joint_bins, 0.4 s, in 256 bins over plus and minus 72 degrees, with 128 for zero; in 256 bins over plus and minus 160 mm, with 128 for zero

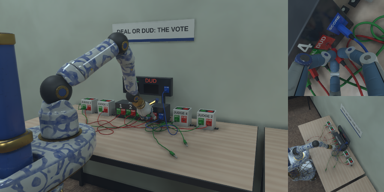R joints 22 55 17 102 15 -24 142, 697 -95 50, 73 -10 -68, -68 -11 -72, 7, tips 0 -8 144, 12 5 145, -12 4 145. Torso joints 507. Base. Camera -575 -671 489, 88 43 -21, 44 -90 -2

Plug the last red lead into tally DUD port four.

131 129 131 128 125 125 129 0 128 128 128 128 128 128 128 128 128 128 128 128 128
